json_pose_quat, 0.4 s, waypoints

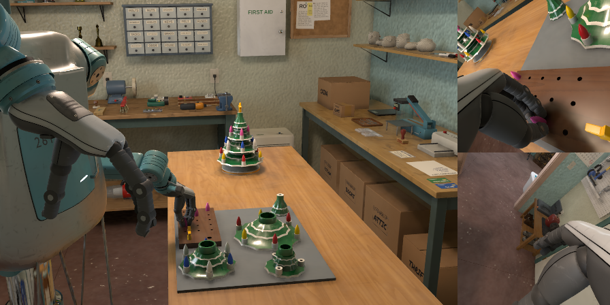R 429 -371 413, 0 0 -100, 100 0 0, 96, tips 15 -12 123, 21 106 124, 4 106 125. L 207 413 40, 0 0 -100, -25 -97 0, 5, tips 16 -37 124, 24 -57 125, 6 -57 125. Base. Camera 707 -797 619, -28 92 -28, 96 28 -2
{"right": {"position": [0.429, -0.371, 0.413], "rotation": [0.000, 0.707, 0.708, 0.000], "gripper": 0.096, "thumb": [0.015, -0.012, 0.123], "index": [0.021, 0.106, 0.124], "middle": [0.004, 0.106, 0.125]}, "left": {"position": [0.207, 0.413, 0.040], "rotation": [0.000, 0.992, -0.125, 0.000], "gripper": 0.005, "thumb": [0.016, -0.037, 0.124], "index": [0.024, -0.057, 0.125], "middle": [0.006, -0.057, 0.125]}, "base": [0.000, 0.000, 0.000]}

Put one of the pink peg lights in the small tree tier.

{"left": {"position": [0.227, 0.405, 0.073], "gripper": 0.000, "thumb": [0.016, -0.044, 0.122], "index": [0.023, -0.054, 0.124], "middle": [0.006, -0.053, 0.123]}}
